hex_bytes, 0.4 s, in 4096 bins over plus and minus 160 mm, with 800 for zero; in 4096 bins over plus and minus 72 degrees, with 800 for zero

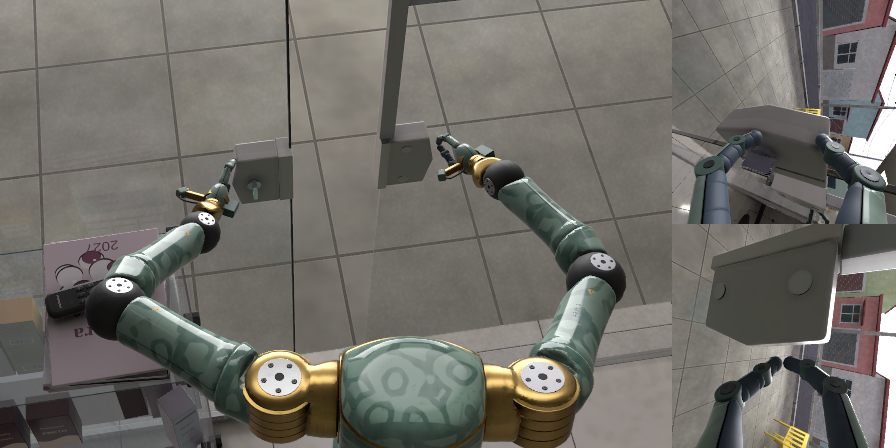R 216 1571 1149, -52 45 73, -26 -89 36, 0, tips 0 -7 96, 0 5 96. L -146 1574 1078, 21 40 89, 22 -91 35, 41, tips 0 30 96, 0 -22 96. Camera 2676, 2 85 53, 100 -2 0

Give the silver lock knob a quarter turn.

8858188538008027FFF4880080080080080080071B76C7327C494DAA9A2080076180A80080C7FE
